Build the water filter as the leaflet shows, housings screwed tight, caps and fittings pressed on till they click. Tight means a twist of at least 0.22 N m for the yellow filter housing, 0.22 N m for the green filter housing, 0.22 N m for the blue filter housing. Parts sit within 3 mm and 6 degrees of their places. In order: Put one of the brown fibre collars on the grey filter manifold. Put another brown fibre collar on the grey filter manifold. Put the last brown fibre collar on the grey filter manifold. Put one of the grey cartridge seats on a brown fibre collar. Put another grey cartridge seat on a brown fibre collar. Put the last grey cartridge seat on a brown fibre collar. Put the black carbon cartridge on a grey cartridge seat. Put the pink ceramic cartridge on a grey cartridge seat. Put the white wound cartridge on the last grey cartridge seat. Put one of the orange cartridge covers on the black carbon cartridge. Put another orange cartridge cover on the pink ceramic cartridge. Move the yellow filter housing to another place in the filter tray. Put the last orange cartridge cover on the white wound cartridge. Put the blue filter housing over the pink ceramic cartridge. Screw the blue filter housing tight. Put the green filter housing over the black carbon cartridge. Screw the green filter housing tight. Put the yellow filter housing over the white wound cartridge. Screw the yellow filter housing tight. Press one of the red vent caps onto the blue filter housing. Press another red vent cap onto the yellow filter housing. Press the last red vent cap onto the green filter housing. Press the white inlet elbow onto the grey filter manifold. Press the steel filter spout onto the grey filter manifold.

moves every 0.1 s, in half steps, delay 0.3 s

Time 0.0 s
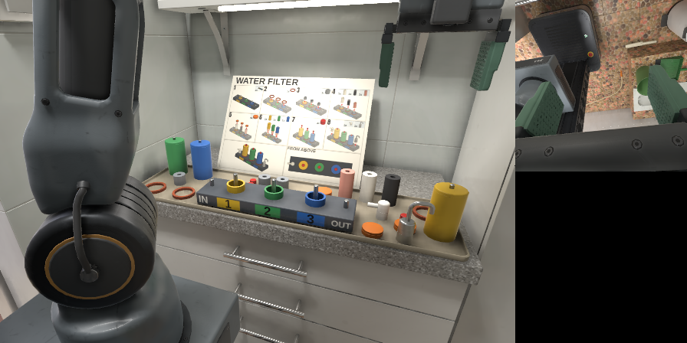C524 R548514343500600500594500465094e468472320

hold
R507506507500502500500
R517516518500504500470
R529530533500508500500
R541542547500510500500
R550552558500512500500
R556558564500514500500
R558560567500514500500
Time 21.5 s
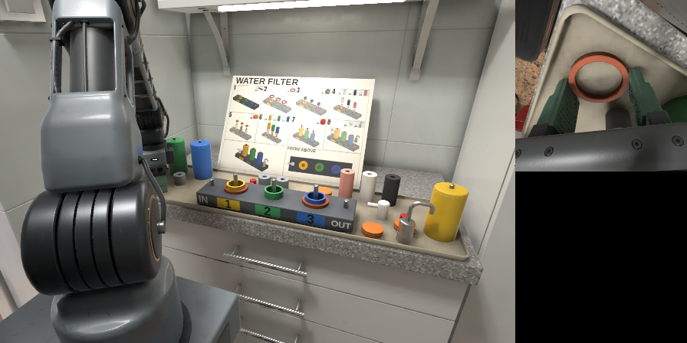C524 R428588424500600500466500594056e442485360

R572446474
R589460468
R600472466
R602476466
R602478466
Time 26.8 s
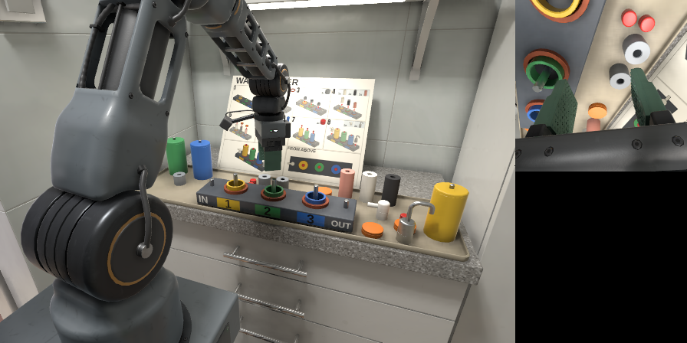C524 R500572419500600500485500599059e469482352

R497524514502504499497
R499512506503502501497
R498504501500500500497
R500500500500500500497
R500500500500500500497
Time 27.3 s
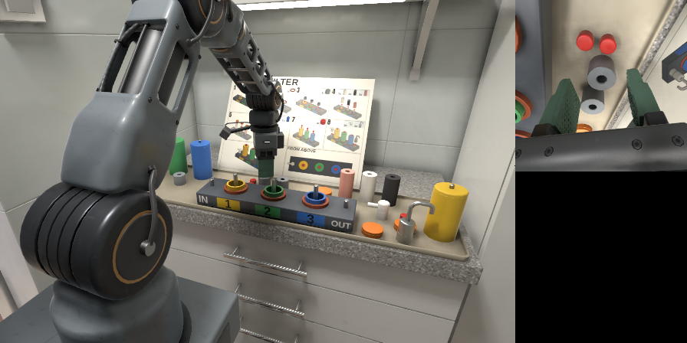C524 R498580427500600500492500600052e471487360

R502506499500500500497
R501518497500498500497
R499524498
R500522500
R501514502500500500497
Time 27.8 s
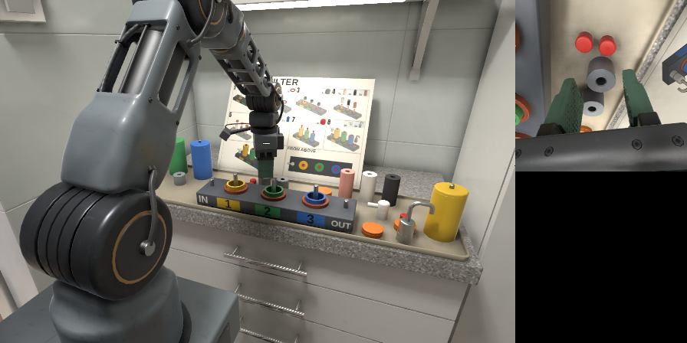C524 R498581427500600500492500600044e471487360

R500508500
R500502500500500500497
hold
R500500500500500500497
hold
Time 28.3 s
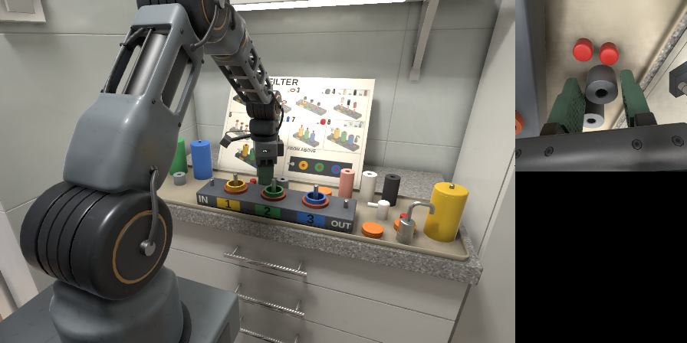C524 R498585427500600500491500600038e472489362

R500500500500500500497
hold
R500500500500500500497
hold
R500500500500500500497
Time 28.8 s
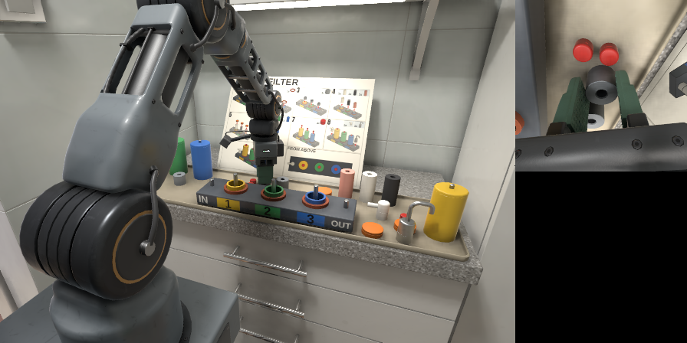C524 R498585427500600500491500600032e472489362

R499490498
R498474497500500500497
R493454490
R486440483
R475434469
R463436455
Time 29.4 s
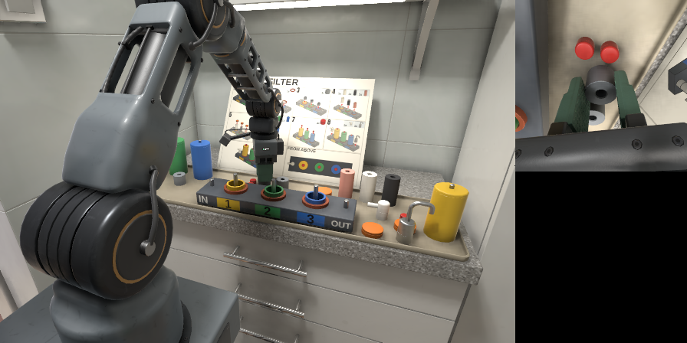C524 R498582426500600500491500600030e470486359

R455442446
R450452439
R452466441
R455482446
R468500462
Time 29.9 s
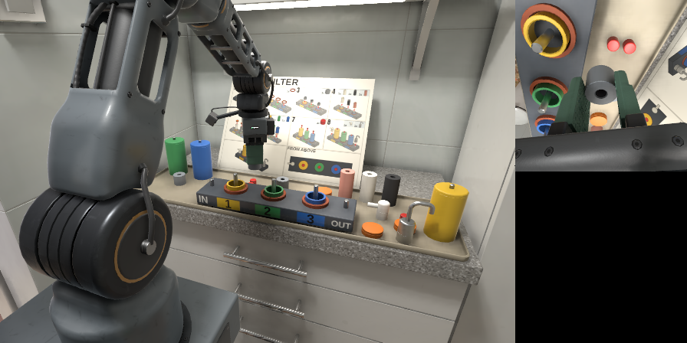C524 R491567417500600500491500600030e464478347

R481514479
R495516492
hold
R500502500
hold
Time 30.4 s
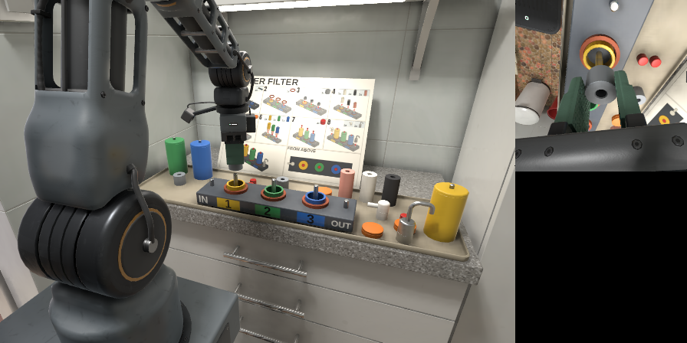C524 R481564406500600500491500600030e459473335

hold
R500502500
R500506500501502502500
R500510500
R500510500
R500514500
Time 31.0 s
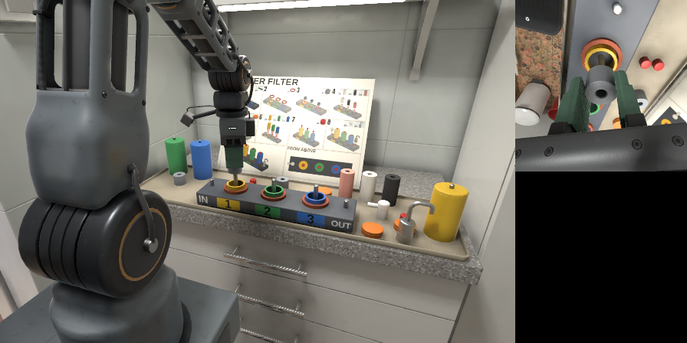C524 R481565405500600500491500600030e459473335

R500520500
R500526500
R500528500
R500526500502500499497
R500524500
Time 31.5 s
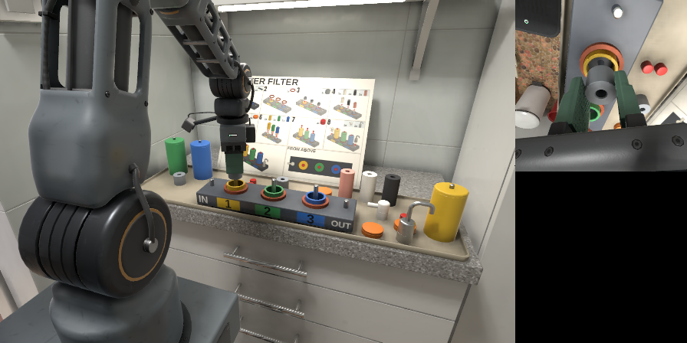C524 R481569405499600500492500600030e459474337

R500522500
R500520500
R500514500
hold
hold
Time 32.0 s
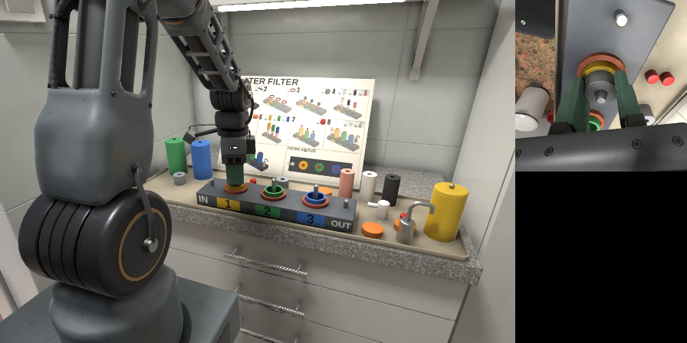C524 R481576405500600501492499600030e461475341

hold
hold
R500502500500500500510
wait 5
R503496501
R503480501
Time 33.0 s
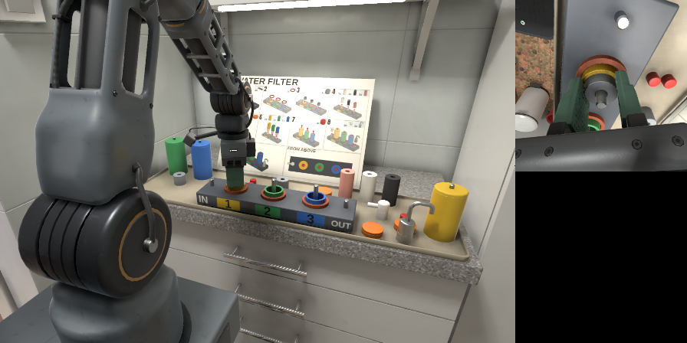C524 R481577405499600501492499600040e461475341

R508464504500500500505
R523452513
R544454526
R566478538
R577510545
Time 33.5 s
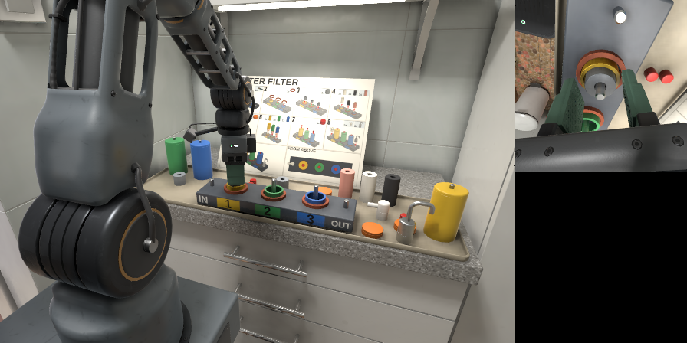C524 R481573406500600501492499600045e460475340

R583532546
R580538545
R567540540
R551540531
R531534518
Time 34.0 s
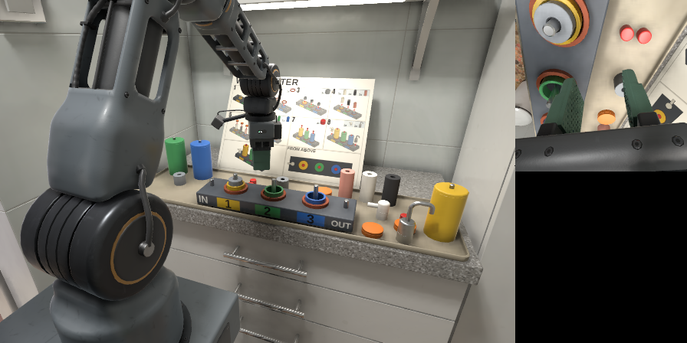C524 R498571415499600500492500600045e468479348

R517526511
R507514503
R503506501
hold
hold
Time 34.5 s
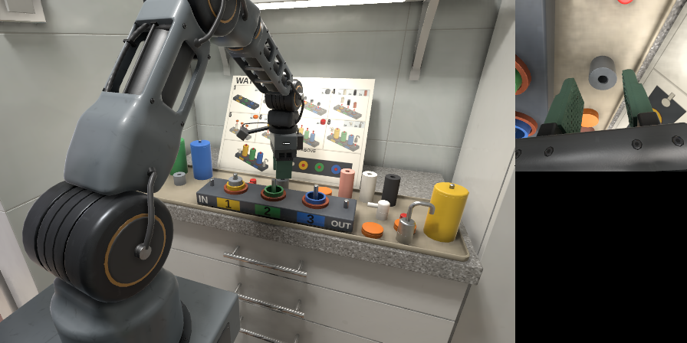C524 R510580422499600501492499600045e476487358

R498512501
R498522501499500498500
R498524501
R500518500500500500497
R500510500
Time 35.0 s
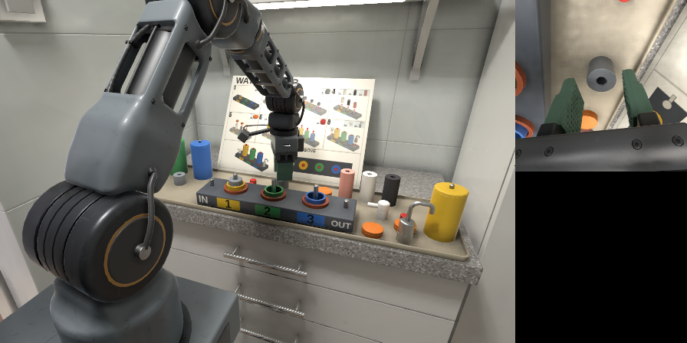C524 R510582422500600501492499600045e476488359

R500506500
hold
hold
R500500500500500500497
hold
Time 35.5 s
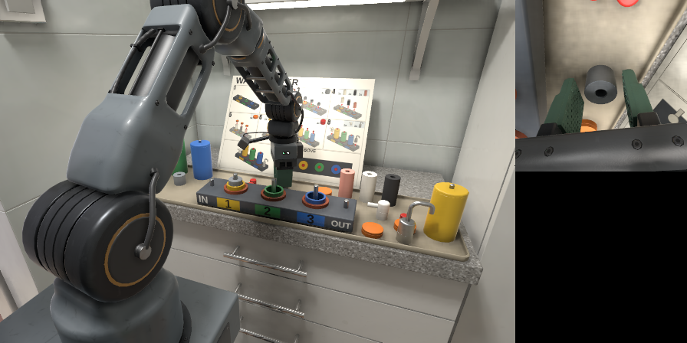C524 R510585423500600500492500600042e476489360

R500500500500500500497
hold
R500500500500500500497
hold
R500500500500500500497
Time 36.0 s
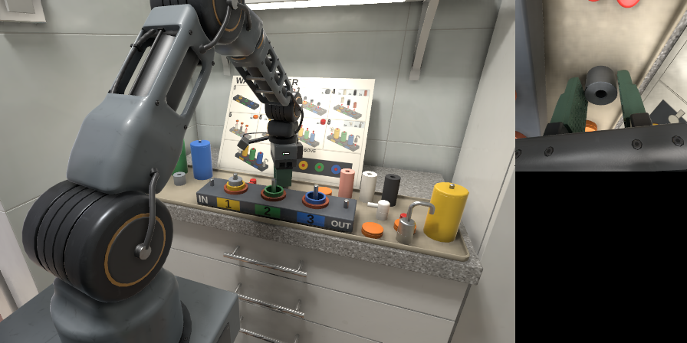C524 R510585423500600500492500600036e476489360

hold
R500496500500500500497
R499484498
R499466496500500500497
R497448488
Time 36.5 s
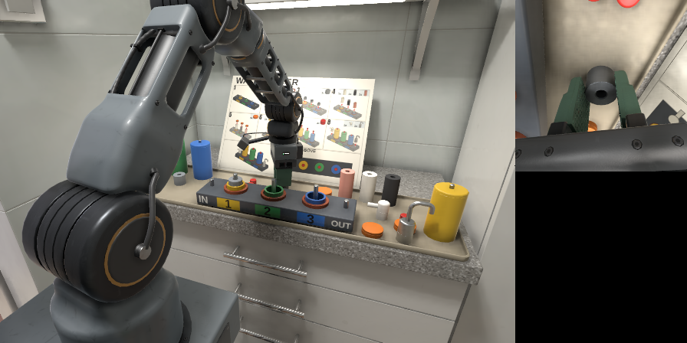C524 R510585423500600500492500600031e476489360

R493436476
R489432457
R486434442
R483444430
R479458425
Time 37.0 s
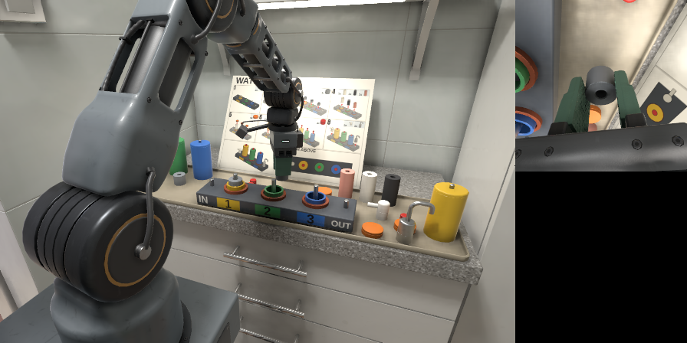C524 R509574419500600501492499600030e472482352

R480476429
R482492440
R489508462
R494516480
R498514494
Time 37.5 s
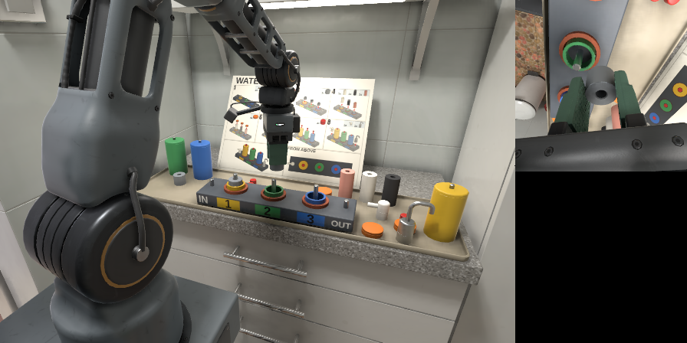C524 R504563403500600501492499600030e466475337

hold
hold
hold
R502504499498500501500
R502508499
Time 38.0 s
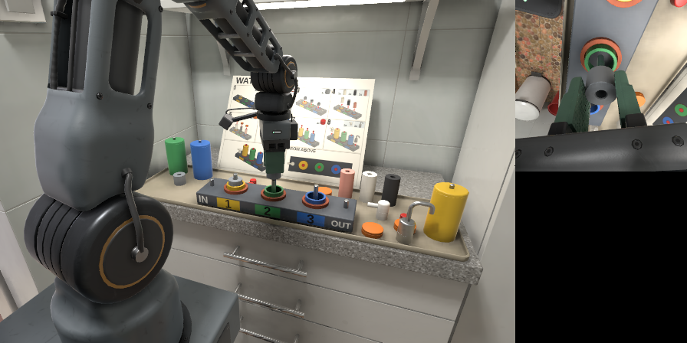C524 R503565397500600500492500600030e464474334

R502512499
R500512500500498500500
R500516500
R500522500
R500526500500500500497
R500526500
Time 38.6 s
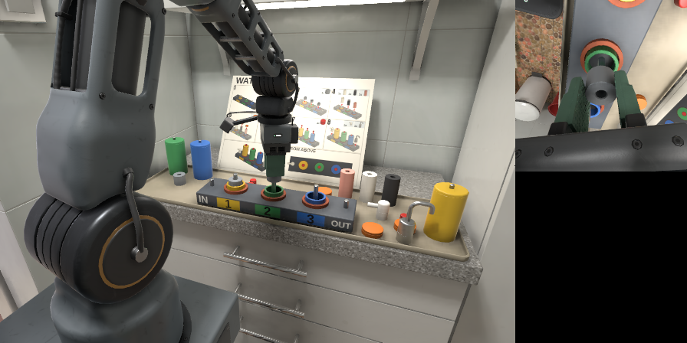C524 R503567397499600500491500600030e465474336

R500526500
R500524500
R500522500
R500518500
hold
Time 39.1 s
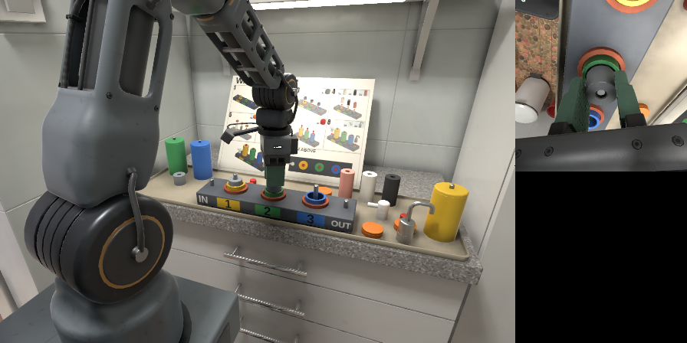C524 R503574397499600500491500600030e467475338

hold
hold
R500502500500500500510
hold
hold
hold
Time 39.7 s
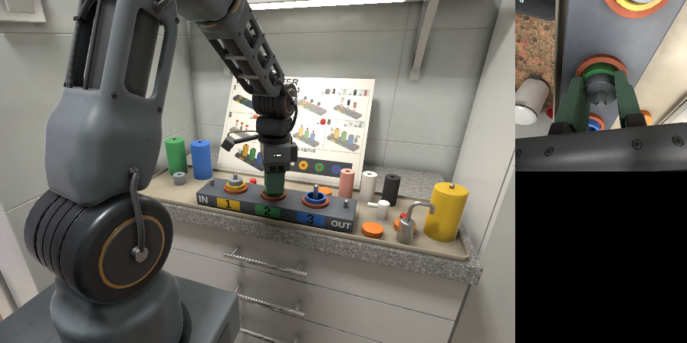C524 R503577397499600500491500600030e468476340

hold
hold
R500488500
R500466500500502500500
R488442508500512500500
R464428519500528500500
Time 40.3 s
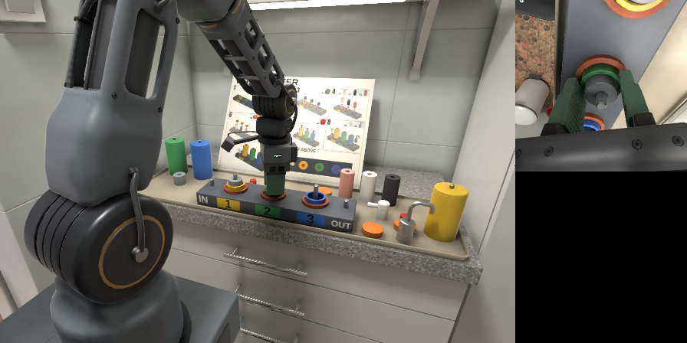C524 R503577397499600500491500600040e468476340

R435442536500552500500
R408476549500576500500
R391508557500590500500
R385524561500594500500
R385530561500596500500
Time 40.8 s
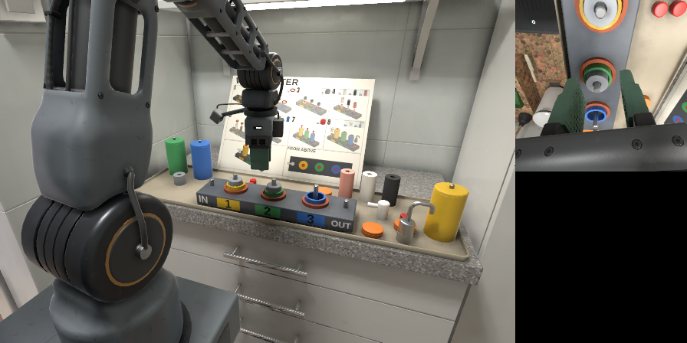C524 R491563403500600500526500596040e461474335

R385532561501596502500
R386532560501596502500
R386532560501596502500
R393534556501588502500
R409534548501574502500
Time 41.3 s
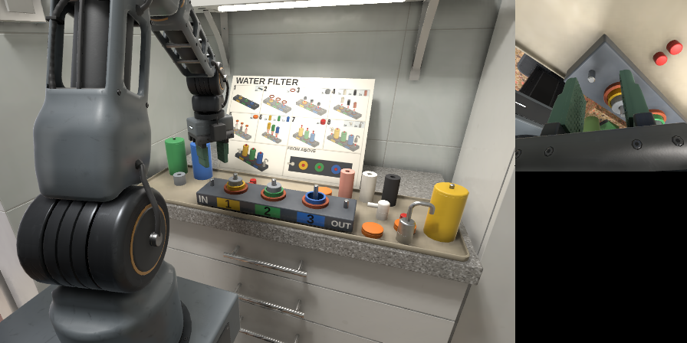C524 R464569417500600500586500551040e456476344

R435534536501556502500
R460534524500536500500
R481526510500518500500
hold
hold
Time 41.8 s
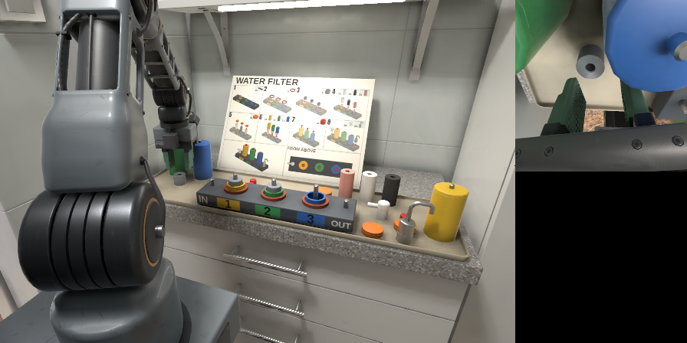C524 R441578429500600500599500487040e449483357

R500500500
hold
R501508502501500502500
R501518502
R500524500
R498520501
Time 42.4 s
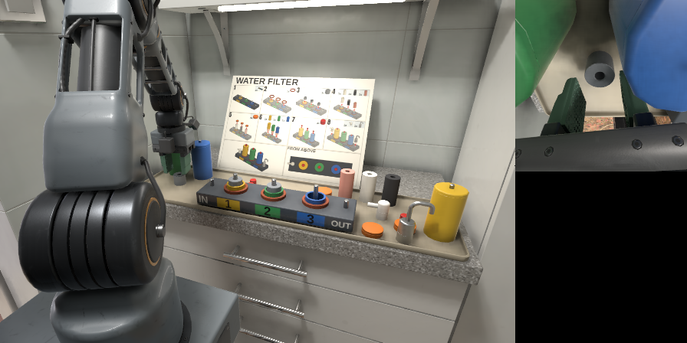C524 R439580430500600500598500482040e447484360

R500514500500500500497
R500508500
hold
R500500500500500500497
hold
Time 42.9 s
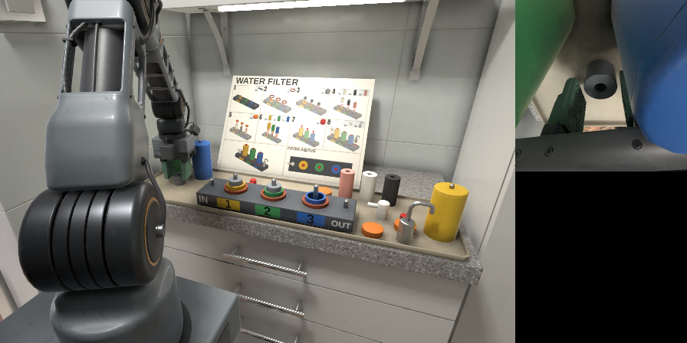C524 R439585430499600500598501482040e447486362

R500500500500500500497
hold
R500500500500500500497
hold
R500500500500500500497
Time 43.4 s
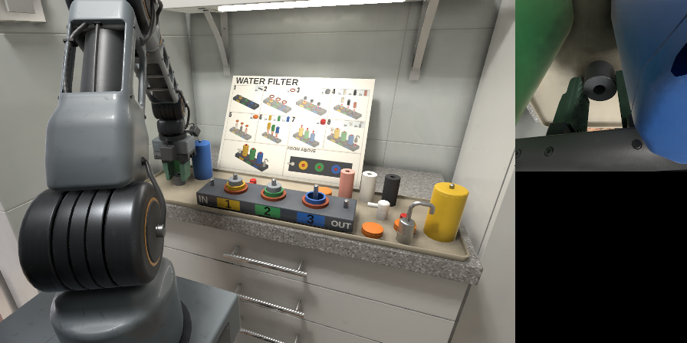C524 R439585430499600500598501482032e447486362

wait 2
R500480500
R503458498
R514434493
R531424485
R556430473
R581446459
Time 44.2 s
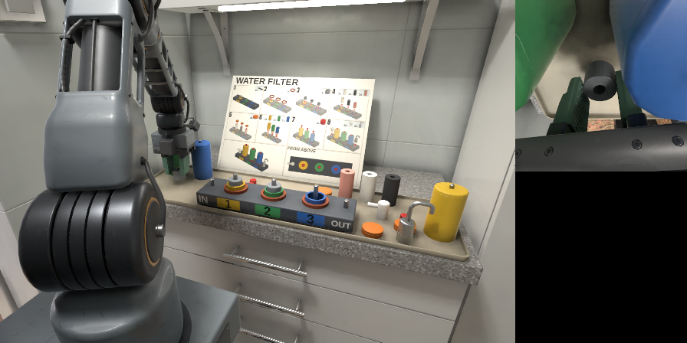C524 R440580430499600500598501482032e448485360

R595466452500500500500
R600482448
R602490447
R603490449
R603490449
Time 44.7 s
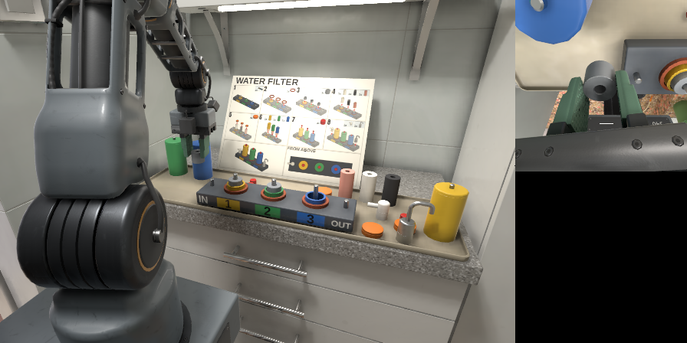C524 R461565420499600500598501482032e455476345

R603492449
R604492446
R603490449
R603490449
R605492448
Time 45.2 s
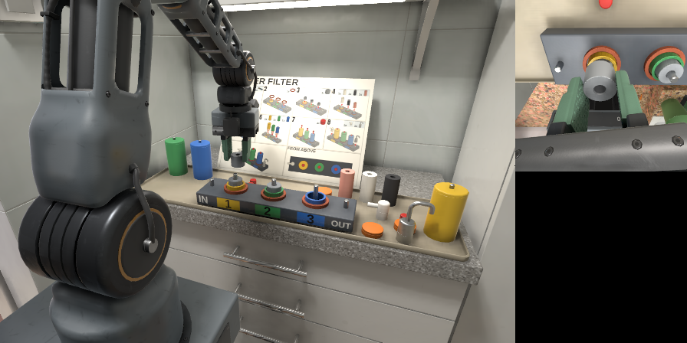C524 R487563406499600501598501482032e461474336

R604492446
R603494449
R591502457
R572514464
R545524478
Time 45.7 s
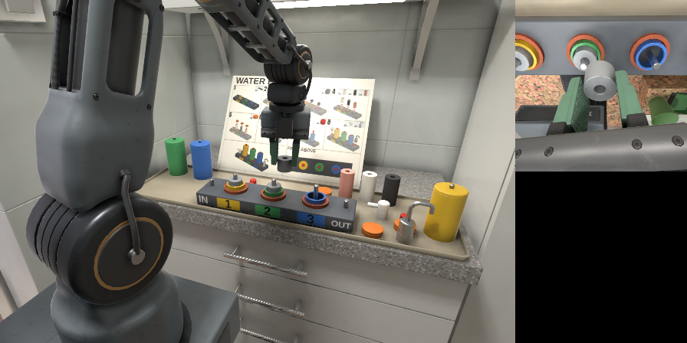C524 R514560393499600501598502482032e467474333

R524528489
R509518496
R504508499
hold
hold
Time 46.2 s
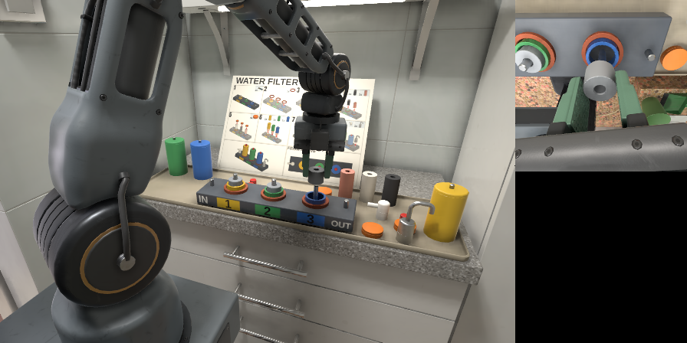C524 R525565387499600500598501482032e472476335

R498502501
R498506501499500498500
R500510500
R500512500
R500516500
R500522500
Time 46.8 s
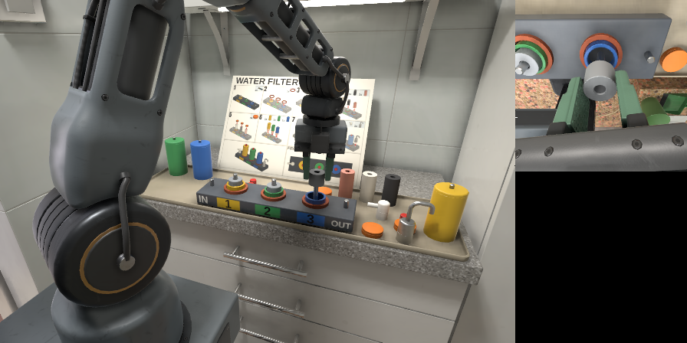C524 R525566388500600500598500483032e472476335

R500526500
R500528500
R500526500
R500524500
R500522500
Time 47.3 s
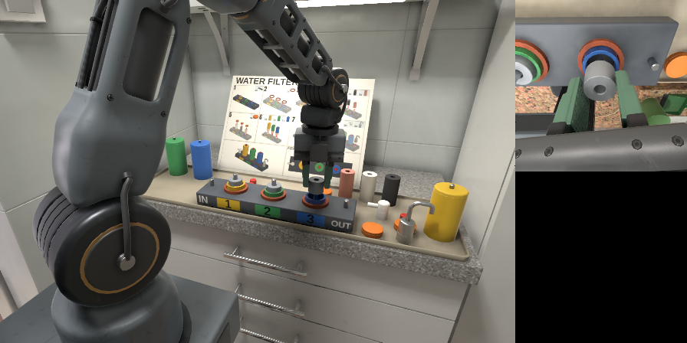C524 R525571388500600500598500482032e474477337

R500518500
R500510500
hold
hold
R500502500500500500508
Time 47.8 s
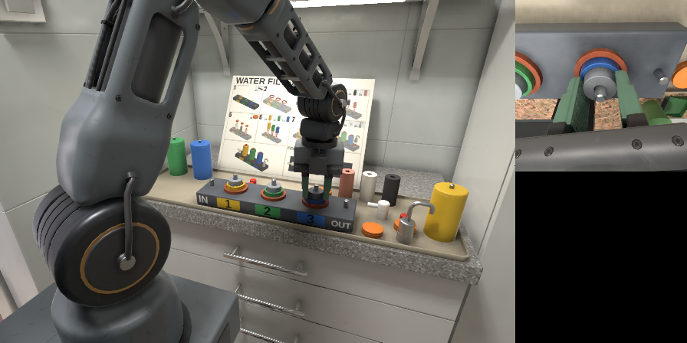C524 R525577388500600500598500482032e476478339

hold
hold
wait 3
R500488500
R503464501
R518442505500490500505
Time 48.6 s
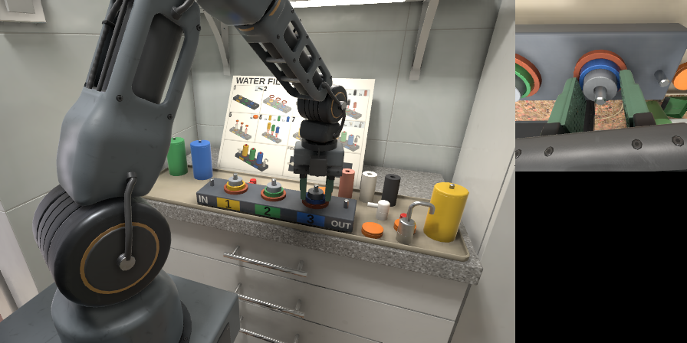C524 R525577388500600500598500482040e476478339

R541426511500476500500
R572442522500458500500
R603476533500438500500
R625508537500426500500
R631524539500424500500
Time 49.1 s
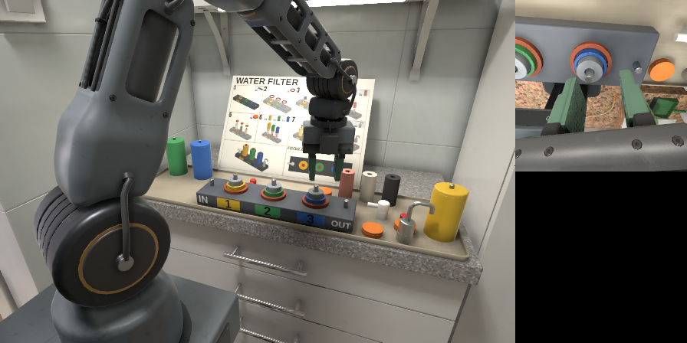C524 R533563390500600500600500499040e477478338

R621528535500428500500
R605528532500438500500
R580526524501452497500
R554524517501468497500
R530518509502482499500
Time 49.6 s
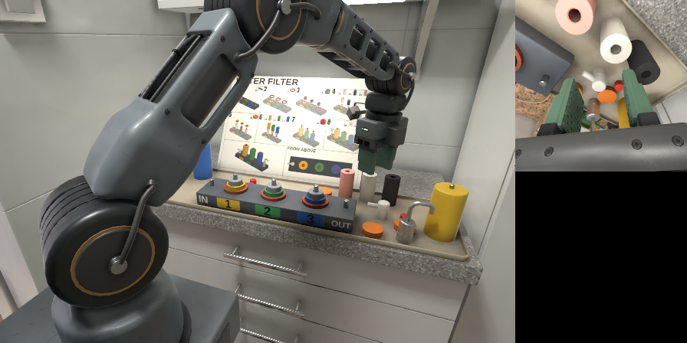C524 R564568399499600500581501558045e499496350

R512510504
hold
R501500502499500498500
hold
hold
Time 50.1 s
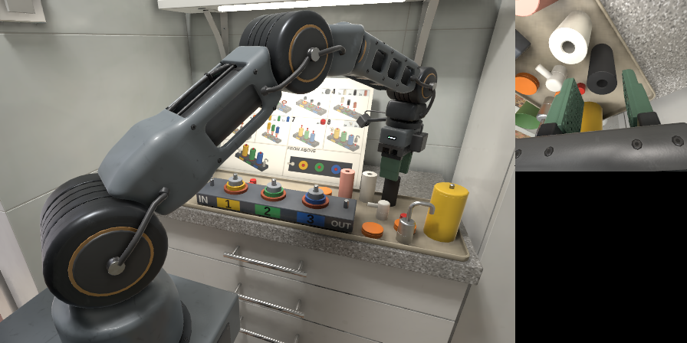C524 R571571402499600500571500570045e505504353

R500510500
R500520500
R500530500
R500530500
R500526500
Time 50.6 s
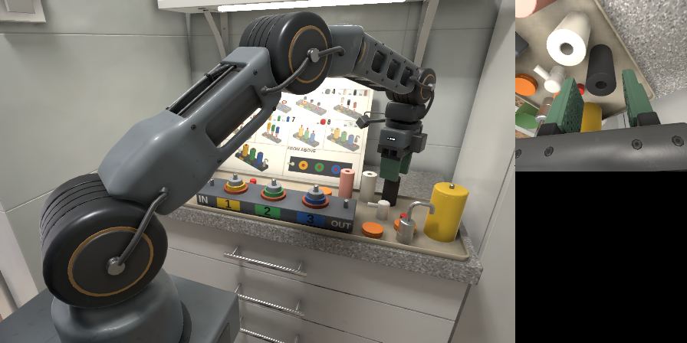C524 R571573402500600500571500570045e505505353

R500516500500500500497
R500508500
R500504500
hold
R500500500500500500497
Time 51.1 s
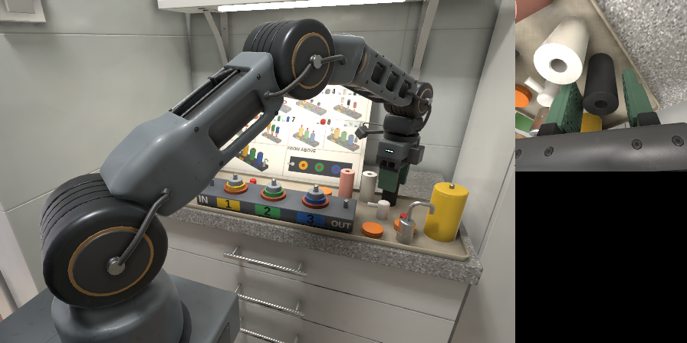C524 R571578402500600500571500570045e506506354

R500500500500500500497
R500500500500500500497
R500500500500500500497
R500500500500500500497
R500500500500500500497
